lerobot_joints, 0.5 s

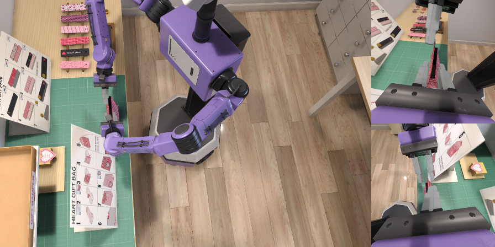R joints 139 50 24 133 46 13 38, 463 -119 225, 45 55 -70, 86 -49 17, 0. L joints 103 13 44 77 29 -62 71, 482 -60 188, -35 -78 -52, -86 49 -16, 26. Torso joints 826. Base. Camera 674 524 1638, -29 -23 -93, -78 62 9
{"right_j1.pos": 138.6, "right_j2.pos": 50.0, "right_j3.pos": 23.7, "right_j4.pos": 132.8, "right_j5.pos": 46.2, "right_j6.pos": 13.5, "right_j7.pos": 38.5, "right_grip.pos": 0, "left_j1.pos": 103.4, "left_j2.pos": 13.3, "left_j3.pos": 43.8, "left_j4.pos": 77.2, "left_j5.pos": 29.2, "left_j6.pos": -62.1, "left_j7.pos": 71.3, "left_grip.pos": 28, "t1.pos": 826.1, "forward.pos": 0.0, "left.pos": 0.0, "turn_left.pos": 0.0}

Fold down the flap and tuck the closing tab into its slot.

{"right_j1.pos": 135.5, "right_j2.pos": 53.0, "right_j3.pos": 26.9, "right_j4.pos": 135.6, "right_j5.pos": 41.1, "right_j6.pos": 18.5, "right_j7.pos": 39.1, "right_grip.pos": 0, "left_j1.pos": 102.7, "left_j2.pos": 12.4, "left_j3.pos": 44.0, "left_j4.pos": 77.1, "left_j5.pos": 29.2, "left_j6.pos": -60.9, "left_j7.pos": 70.7, "left_grip.pos": 0, "t1.pos": 826.1, "forward.pos": 0.0, "left.pos": 0.0, "turn_left.pos": 0.0}
